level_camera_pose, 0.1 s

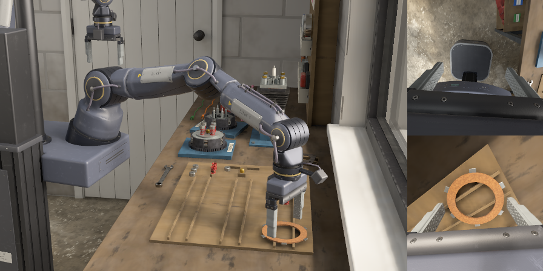R 197 625 1233, 1 100 0, -62 1 -78, 110. L -347 377 1995, 0 100 0, 94 0 -33, 110. Base. Camera 668, 0 31 95, 100 0 0
R549656558501600500438501422110 L413594749500600500594500467110 B500500500

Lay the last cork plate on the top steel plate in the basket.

R549659558500600500437501422110
